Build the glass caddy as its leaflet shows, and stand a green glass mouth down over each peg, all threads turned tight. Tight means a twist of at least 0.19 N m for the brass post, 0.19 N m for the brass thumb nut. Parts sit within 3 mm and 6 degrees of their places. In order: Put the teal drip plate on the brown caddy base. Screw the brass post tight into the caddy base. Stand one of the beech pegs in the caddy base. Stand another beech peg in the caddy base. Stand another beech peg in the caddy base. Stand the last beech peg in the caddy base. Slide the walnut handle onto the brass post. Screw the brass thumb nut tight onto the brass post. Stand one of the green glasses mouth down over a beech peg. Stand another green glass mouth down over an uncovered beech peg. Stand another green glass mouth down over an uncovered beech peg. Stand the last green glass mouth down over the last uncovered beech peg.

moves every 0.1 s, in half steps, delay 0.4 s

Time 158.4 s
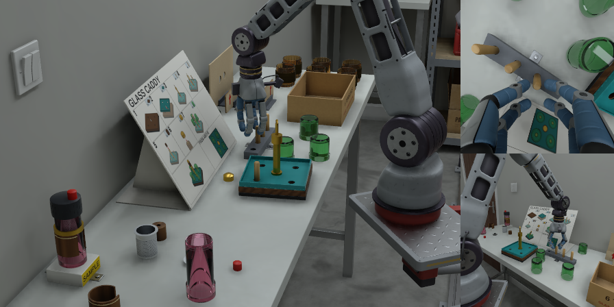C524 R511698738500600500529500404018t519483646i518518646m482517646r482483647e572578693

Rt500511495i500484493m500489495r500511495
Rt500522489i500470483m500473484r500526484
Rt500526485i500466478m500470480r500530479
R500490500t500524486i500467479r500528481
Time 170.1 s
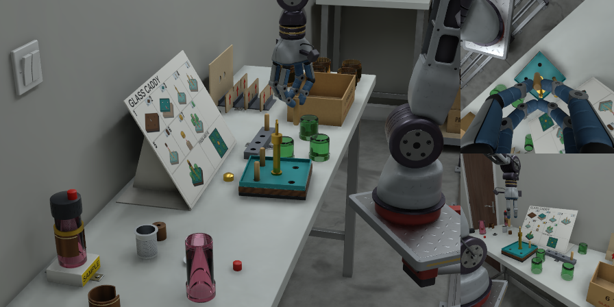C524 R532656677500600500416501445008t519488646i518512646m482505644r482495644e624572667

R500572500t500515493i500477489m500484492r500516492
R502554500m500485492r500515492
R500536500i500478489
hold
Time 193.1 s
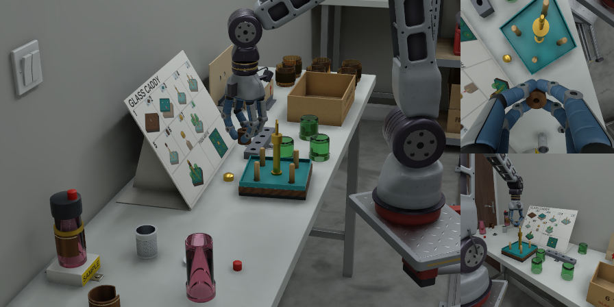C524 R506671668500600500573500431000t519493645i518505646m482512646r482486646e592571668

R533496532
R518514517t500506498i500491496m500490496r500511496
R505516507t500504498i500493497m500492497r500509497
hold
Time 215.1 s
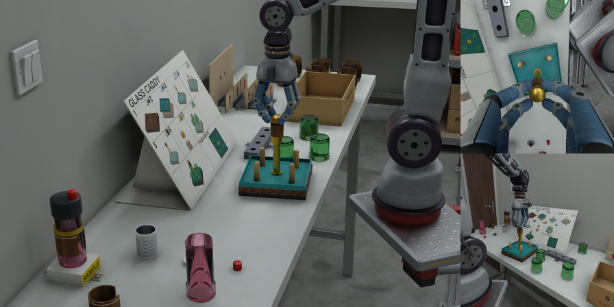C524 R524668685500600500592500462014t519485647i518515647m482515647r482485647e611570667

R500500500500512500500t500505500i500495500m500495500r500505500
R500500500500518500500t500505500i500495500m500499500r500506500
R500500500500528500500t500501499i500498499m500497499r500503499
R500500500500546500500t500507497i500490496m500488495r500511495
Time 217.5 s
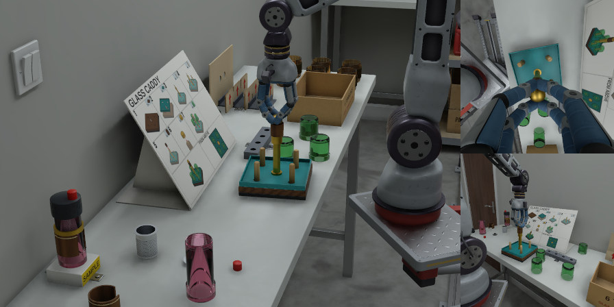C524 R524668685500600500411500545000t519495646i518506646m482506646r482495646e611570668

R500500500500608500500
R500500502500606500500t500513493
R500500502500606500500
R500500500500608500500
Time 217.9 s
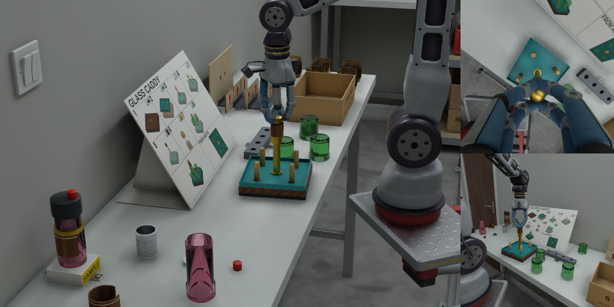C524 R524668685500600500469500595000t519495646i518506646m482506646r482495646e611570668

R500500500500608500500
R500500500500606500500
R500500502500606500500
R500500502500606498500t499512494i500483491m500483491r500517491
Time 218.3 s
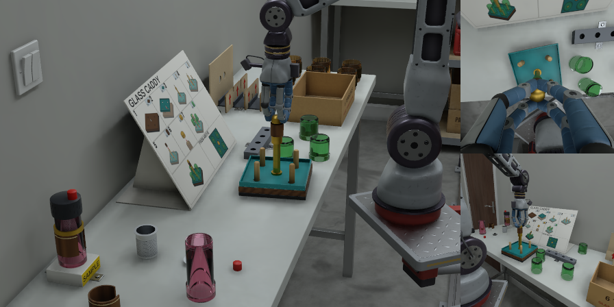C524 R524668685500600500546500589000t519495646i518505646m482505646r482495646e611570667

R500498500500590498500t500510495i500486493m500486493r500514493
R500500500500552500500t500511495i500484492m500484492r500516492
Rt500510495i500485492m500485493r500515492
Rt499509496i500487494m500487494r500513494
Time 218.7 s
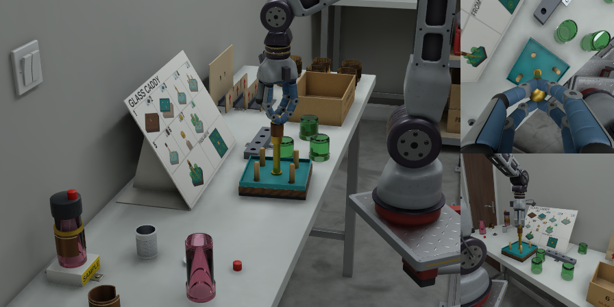C524 R524668685500600500595501531000t519495646i518505646m482505646r482495646e611570667

Rt499511495i500485493m500485493r500515493
R500500502500498500500t500510495i500486493m500486493r500514493
R500500502500494500500t500503497i500493496m500493496r500506496
R500500500500488500500t500495499i500504499m500504499r500496499
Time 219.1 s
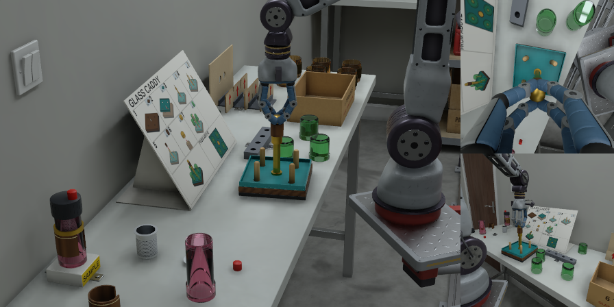C524 R524668685500600500600500498000t519495646i518506646m482506646r482495646e611570667

R500500500500480500500t500491500i500509500m500509500r500491500
R500498500500468500500i500509501m500509501r500491501
R500498502500452500500i500509501m500509501r500491501
R500500500500434500500i500504501m500504501r500496501
R500500500500414500500i500501500m500501500r500499500
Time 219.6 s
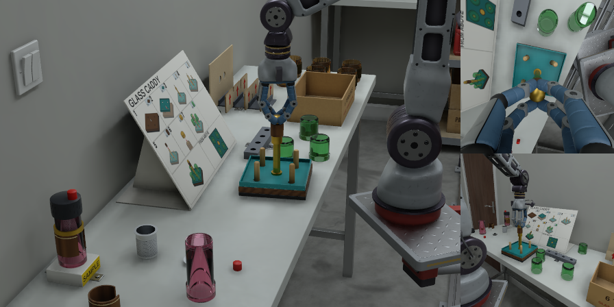C524 R524668685500600500600500503000t519493646i518506646m482506645r482493646e611570667

R500500500500400500500r500501500
R500500500500394500500i500499500m500499500
R500500500500394500500
R500500500500394500500r500501500
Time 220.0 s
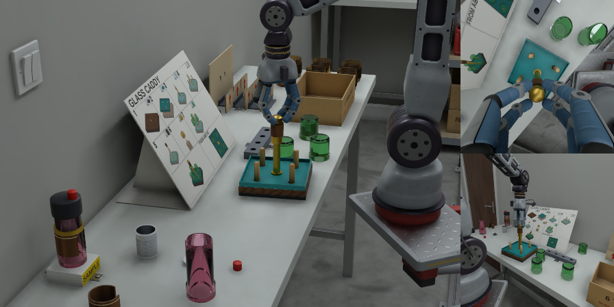C524 R525668685500600500593500537014t519485646i518516646m482516646r482484646e611570667

R500500500500392502500
R500500500500392502500
R500500500500394500500
R500500500500394500500
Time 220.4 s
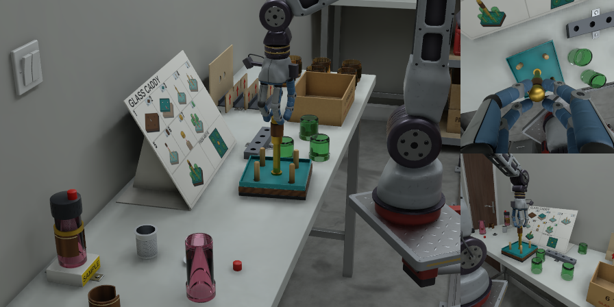C524 R524668685500600500542500591014t519485646i518515647m482515646r482484647e611570668

R500500500500392500500
R500500500500392500500
R500500500500394500500
R500500500500394500500
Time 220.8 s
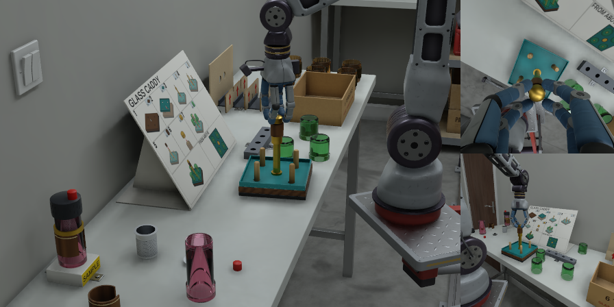C524 R524668685500600500466500594014t519485646i518515647m482515646r482485647e611570668

R500500500500394500500
R500500500500394500500
R500500500500392500500
R500500500500392500500
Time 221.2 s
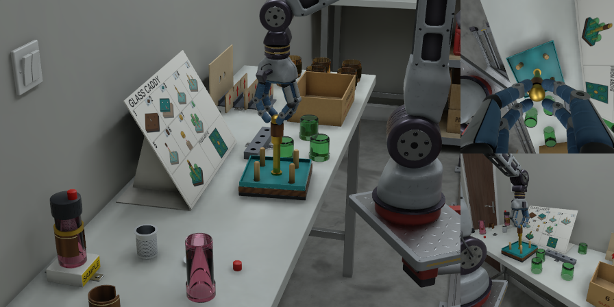C524 R524668685500600500409500541014t519485646i518515647m482515646r482485646e611570668

R500500500500394500500
R500500500500394500500
R500500500500392500500
R500500500500392500500
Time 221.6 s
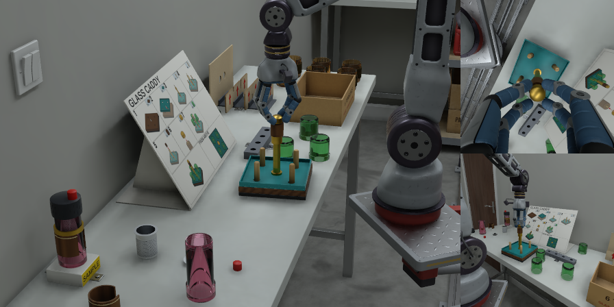C524 R525668685500600500406500465014t519485646i518515647m482515646r482485646e611570668

R500500500500394500500
R500500500500394502500
R500500500500394502500
R500500500500392500500
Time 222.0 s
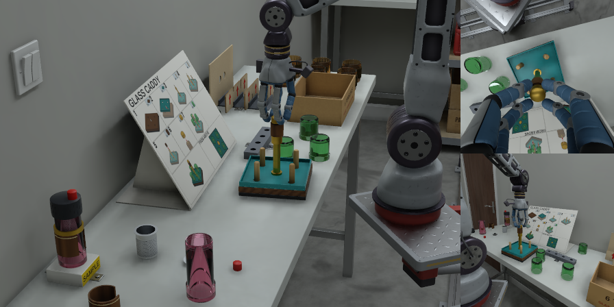C524 R524668685500600500459500409014t519485646i518515647m482515646r482485646e611570668

R500500500500392500500
R500500500500394500500
R500500500500410500500
R498500500500450500500
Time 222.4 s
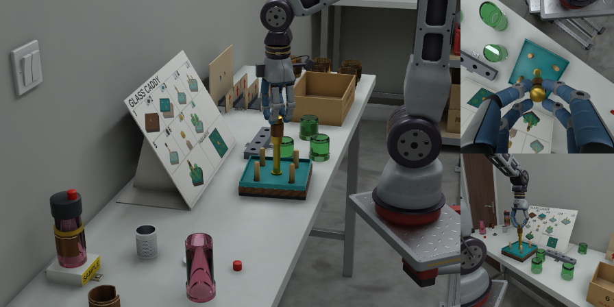C524 R525668685499600500536500407014t519485646i518515647m482515646r482485646e611570667

R500500500
R500500500500498500500
hold
R500500500
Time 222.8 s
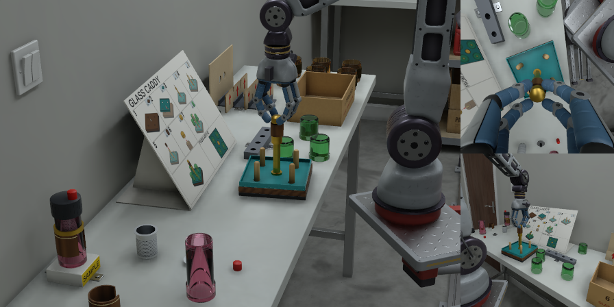C524 R524668685500600500590500456014t519485646i518515647m482515646r482485646e611570667

Rt500502500i500497500m500498500r500503500
R500500500500502500500t500504500i500495500m500496500r500505500
R500500500500506500500i500495500m500496500
R500500500500508500500t500504500i500495500m500495500r500505500
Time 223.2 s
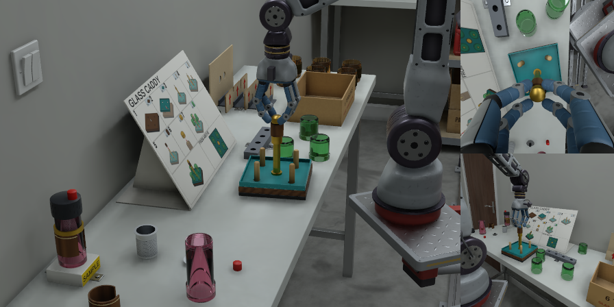C524 R524668685500600500593500462014t519485646i518515647m482515646r482485646e611570668

R500500500500510500500t500504500i500495500m500495500r500505500
R500500500500516500500t500504500i500495500m500495500r500502500
R500500500500528500500t500504501i500495500m500501500r500500499
R500500500500546500500t499500500i500497499m500498499r500503499
R500500500500566500500t500505498i500490496m500490496r500511496
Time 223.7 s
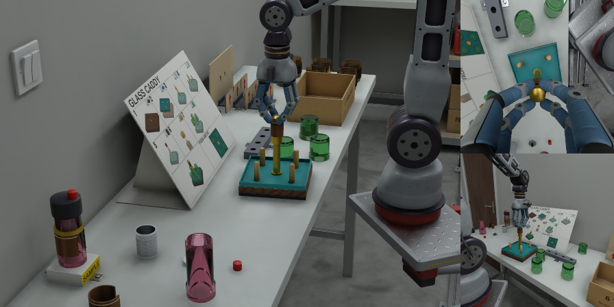C524 R524668685500600500591500459004t519490646i518510647m482511647r482489647e611570667

R500500500500588500500t500510495i500485492m500483493r500517493
R500500500500600500500
R500500500500606500500i500486493
R500500500500608500500t500510495i500484492m500484493r500515493
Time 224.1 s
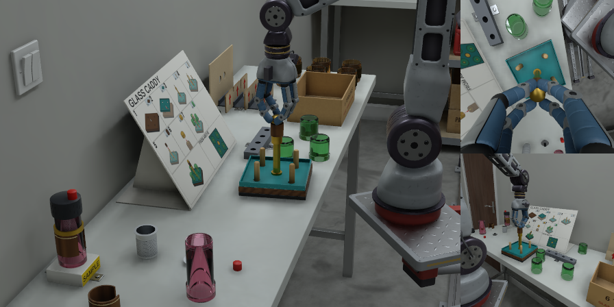C524 R524668685500600500581500441000t519493647i518507647m482510647r482491646e611570667

R500500500500608500500t500512494i500482491m500482491r500517492
R500500500500606498500t499513493i500481489m500480490r500518490
R500500500500606498500
R500500500500608500500r500518490
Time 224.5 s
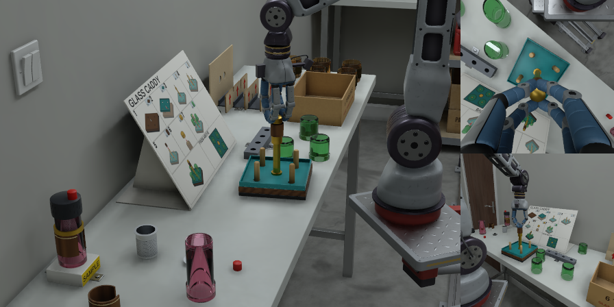C524 R524668685500600500523500403000t519494646i518505646m482507646r482495646e611570667

R500500500500608500500
R500500500500606500500
R498500500500606500500
R498500500500608500500t500511494i500483491m500482491r500516492
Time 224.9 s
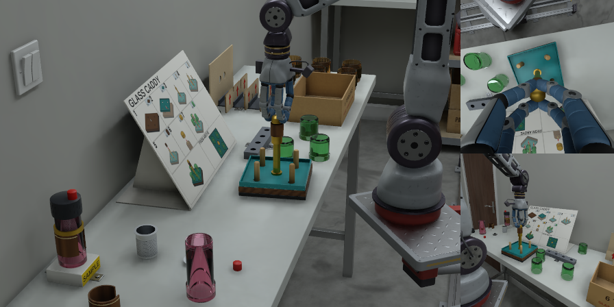C524 R524668685500600500448500415000t519494646i518505646m482507646r482496646e611570668

R500500502500608500500t500509496i500486493m500485493r500514494
R500500502500608500500t500511495i500484492m500484492r500516492
R500500502500608500500t500512494i500482490m500482491r500518491
R500500500500606500500t500513494i500481490m500481490r500519490
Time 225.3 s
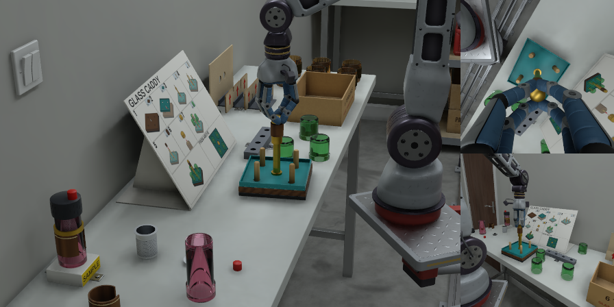C524 R524668685500600501403500477000t519494646i518505646m482506646r482495646e611570668

R500500500500606500500
R500500502500608500500
R500500502500608500500
R500500502500606500500
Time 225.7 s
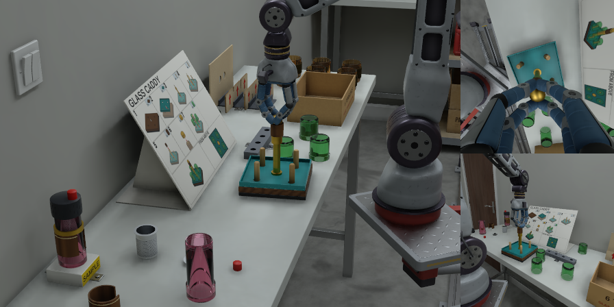C524 R524668685501600500416500554000t519494646i518504646m482506646r482495646e611570668

R500500502500606500500
R500500500500608500500
R500500500500608500500
R500500502500606500500
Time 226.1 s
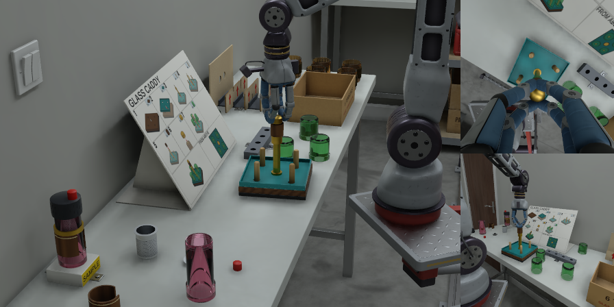C524 R524668685501600500479500598000t519494646i518504646m482506646r482495646e611570668

R500500502500606500500
R500500500500608500500
R500500500502608500500
R500500502502590500500
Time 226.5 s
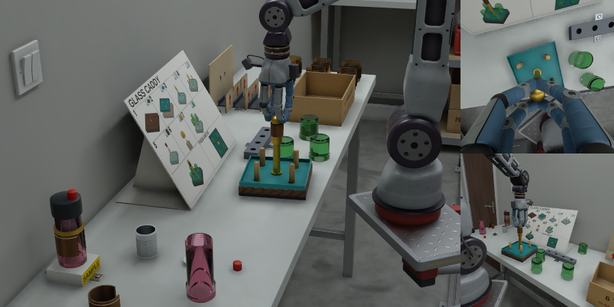C524 R524668685500600499554500584000t519494646i518504646m482506646r482495646e611570668

R500500502500550500500
hold
hold
R500500500500496500500
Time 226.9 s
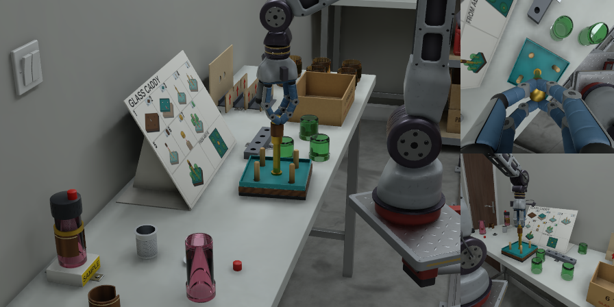C524 R524668685500600500598500521000t519494646i518504646m482506646r482495646e611570668

R500500500500490500500t499509495i500486492m500485493r500514493
R500500502500482500500t499500498i500498497m500497497r500502497
R500500502500472500500t499493500i500508500m500507500r500492500
R500500500500456500500t500492501i500510501m500509501r500491501
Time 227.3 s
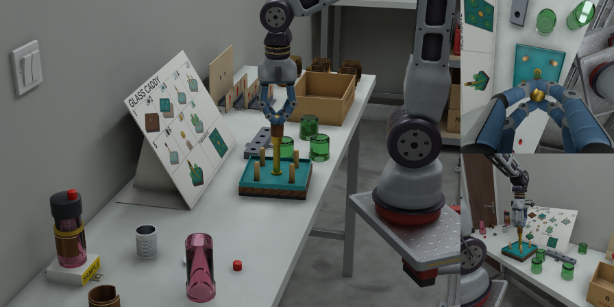C524 R524668685500600500600500498000t519494646i518504646m482506646r482495646e611570667

R500498500500438500500t500493501i500510501m500509501r500491501
R500500500500418500500r500493502
R500500500500402500500t500499500i500502500m500502500r500497500
R500500500500396502500r500499500
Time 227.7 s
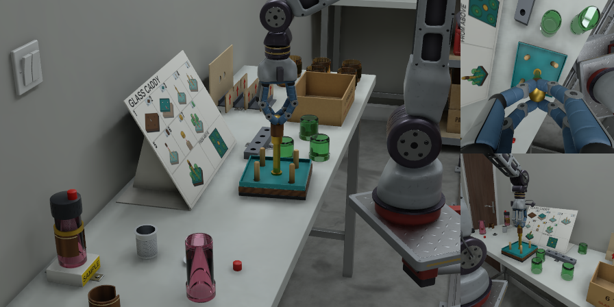C524 R524669685500600499599500511000t518492645i518506645m482507645r482493645e611570667

R500500500500394502500m500499500r500501500
R500500500500394500500r500501500
R500500500500392500500
R500500500500392500500
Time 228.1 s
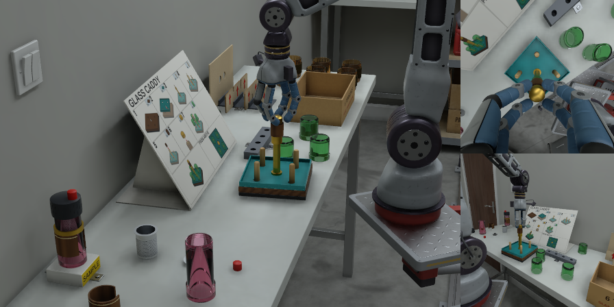C524 R524668685500600499578500563015t518485646i518516646m482516646r482484647e611570668

R500500500500394500500
R500500500500394500500
R500500500500394500500
R500500500500394500500
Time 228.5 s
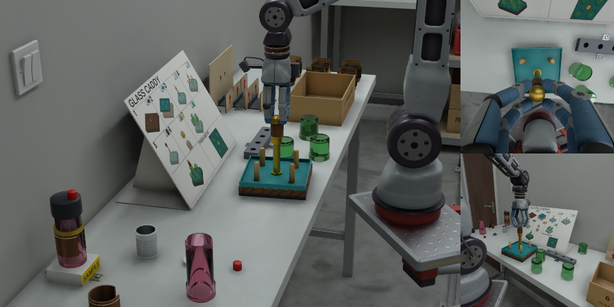C524 R524668685500600500510500599014t518485647i518515646m482515646r482485647e611570668

R500500500500392500500
R500500500500392500500
R500500500500394500500
R500500500500394500500
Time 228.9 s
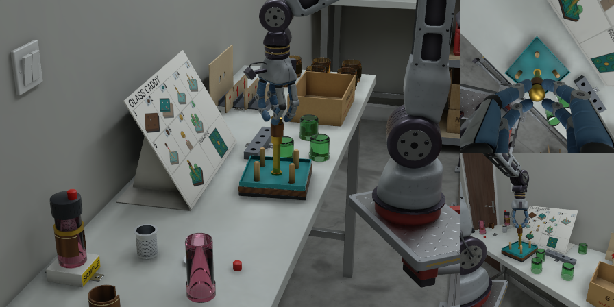C524 R524668685500600500437500577014t518485647i518515646m482515646r482485647e611570668

R500500500500394500500
R500500500500392500500
R500500500500392500500
R500500500500394500500
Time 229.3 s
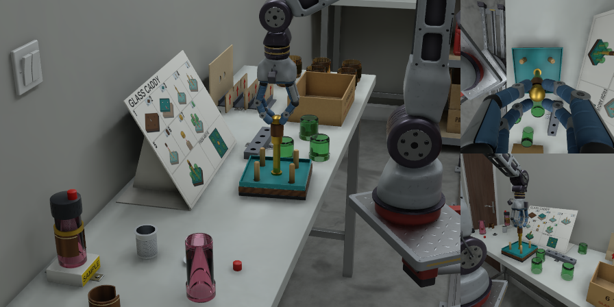C524 R524668685500600500400500510014t518485647i518515646m482515646r482485647e611570668

R500500500500394500500
R500500500500394500500
R500500500500394500500
R500500500500392500500
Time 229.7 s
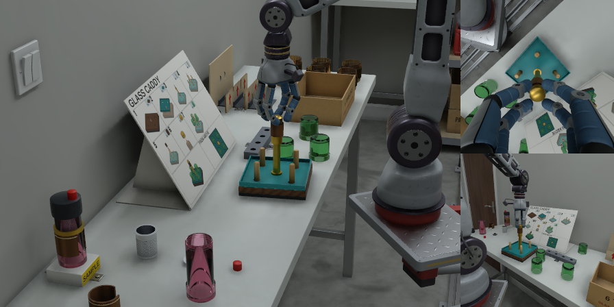C524 R524668685500600500423500436014t518485647i518515646m482515646r482485647e611570668

R500500500500392500500
R500500500500394500500
R500500500500394500500
R500500500500392500500
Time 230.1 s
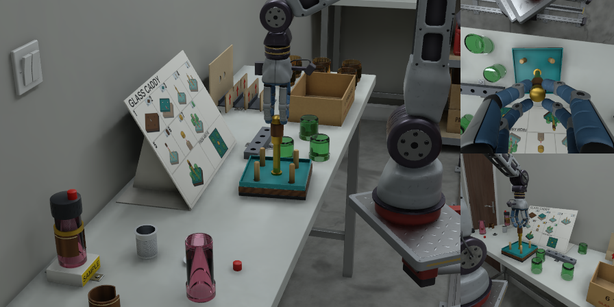C524 R524668685500600500491500400014t518485647i518515646m482515646r482485647e611570668

R500500500500400500500
R500500500500438500500
R500500500500476500500
hold
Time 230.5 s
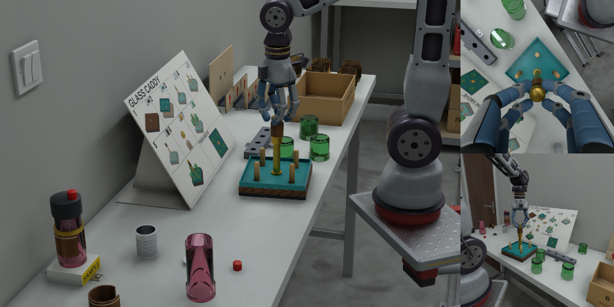C524 R524668685500600500564500423014t518485647i518515646m482515646r482485647e611570668

hold
R500500500500504500500t500502500i500499500m500499500r500502500
R500500500500506500500t500505500i500495500m500496500r500505500
R500500500500506500500r500505500
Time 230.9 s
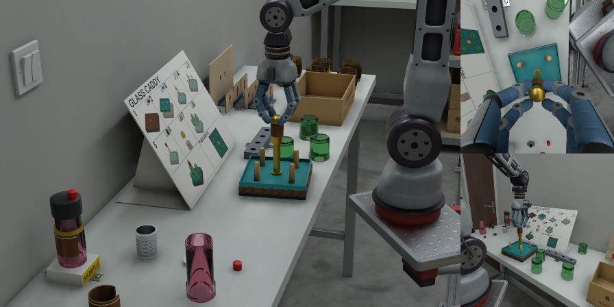C524 R524668685500600500593500462014t518485647i518515646m482515646r482485647e611570668

R500500500500510500500t500505500i500495500m500495500r500505500
R500500500500516500500t500505500i500495500m500495500r500505500
R500500500500524500500t500505500i500495500m500495500r500503500
R500500500500540500500t500502500i500495500m500498500r500500499
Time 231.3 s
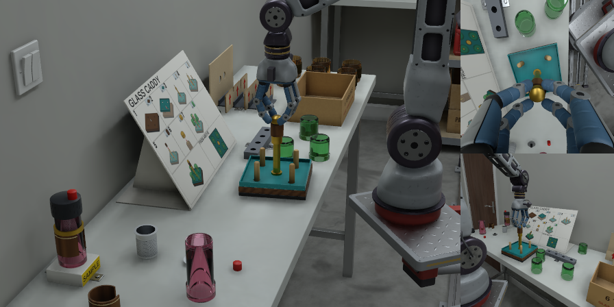C524 R524668685500600500592500460011t518487647i518514646m482514646r482486647e611570668

R500500500500558500500t500503499i500496498m500496498r500505498
R500500500500580500500t500507496i500490494m500488494r500512494
R500500500500598500500t500513493i500483490m500481490r500519491
R500500500500606500500t500513493i500483490m500481490r500519490
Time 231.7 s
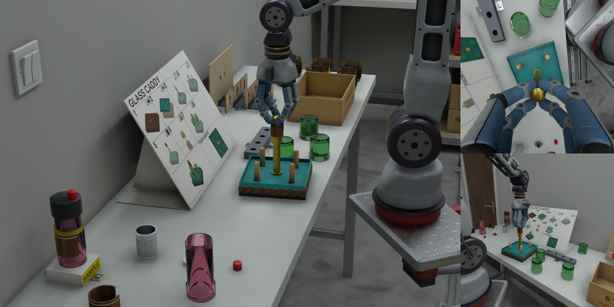C524 R524668685500600500587500450000t518493647i518509647m482509647r482491647e611570668

R500500500500606500500i500483491
R500500500500606500500
R500498500500608500500
R500498500500608500500
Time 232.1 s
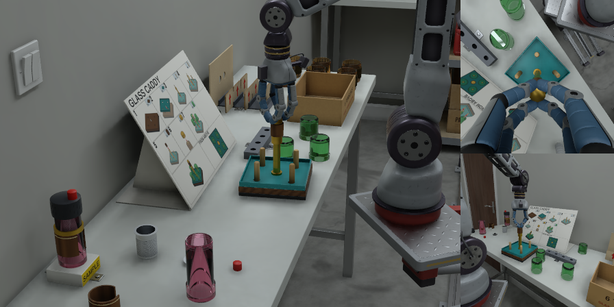C524 R524669685500600500547500412000t519494646i518506645m482506645r482494645e611570668

R500500500500606500500
R500500500500606500500
R500498500500608500500
R500498500500608500500
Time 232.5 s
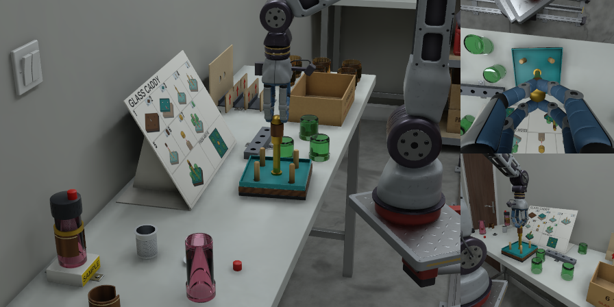C524 R524669685500600500470500405000t519495646i518505645m482506645r482495645e611570668

R500500502500606500500
R500500502500606500500
R500500500500608500500
R500500500500608500500
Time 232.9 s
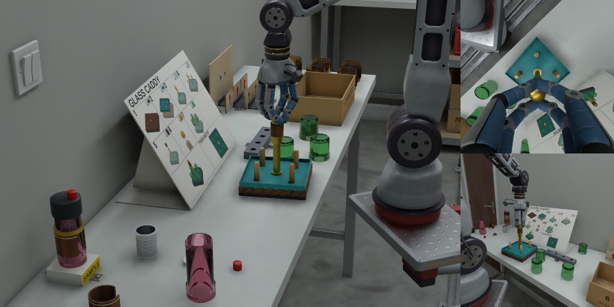C524 R524669685500600500411500454000t519495646i518505645m482506645r482495645e611570668

R500500502500606500500
R500498502500606500500
R500498500500608500500
R500500500500608500500
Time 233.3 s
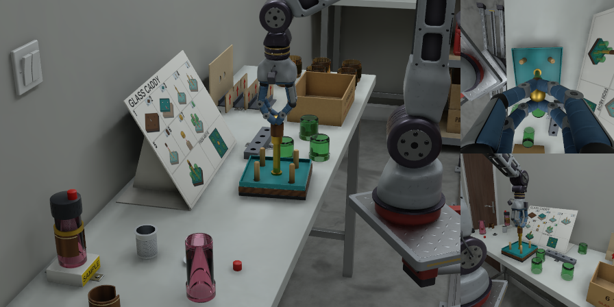C524 R525669685501600500405500530000t519495646i518505645m482506645r482495645e611570668

R500500502500606500500
R500500502500606500500
R500500500500608500500
R500500500500608500500
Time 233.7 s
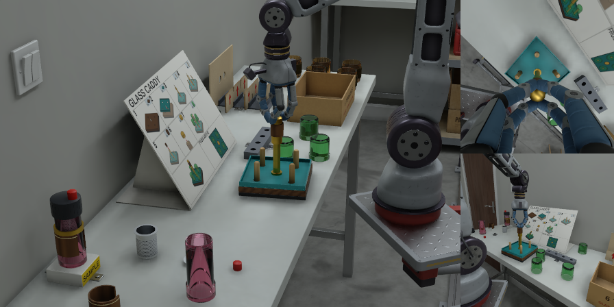C524 R524669685501600500454500589000t519494646i518505645m482506645r482495645e611570668

R500500502500606500500
R500500502500606500500
R500500500500606500500
R500500500500606500500
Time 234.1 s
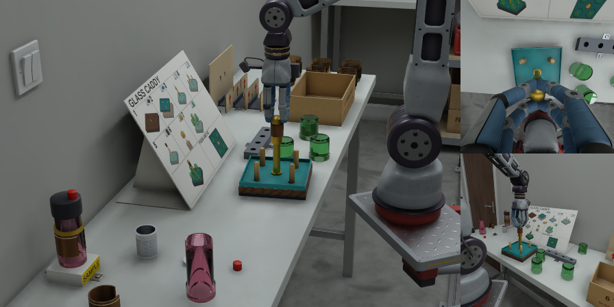C524 R524669685500600500531500595000t519494646i518505645m482506645r482495645e611570668

R500500502500600500500
R500498502500564498500
R500498500500524498500
R500500500
